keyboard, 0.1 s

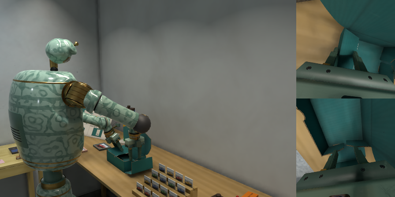R -85 619 1526, 0 100 1, 82 -1 58, 50. L -196 631 1700, 43 89 15, 56 -14 -82, 46. Base. Camera 1459, 0 17 99, 100 1 0

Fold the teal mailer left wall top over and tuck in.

L> a1 f6 w1 i4 x10
